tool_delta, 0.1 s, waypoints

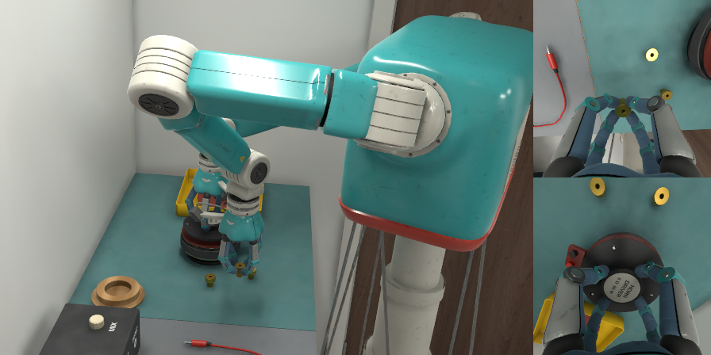R -72 715 1242, 1 100 1, -97 0 25, 51, tips 0 -32 123, 32 0 122, 0 32 123, -33 0 123. L -4 709 1059, 1 100 0, -64 0 77, 16, tips 0 15 123, 14 0 122, 0 -14 123, -16 0 123. Base. Camera 801, 3 44 90, 100 -7 0

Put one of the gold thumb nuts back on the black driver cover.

R500501503500500502486t500511497i485500495m500483495r516500495 L500500499500500502485t500489494i486501493m498515492r518502490 B500500499
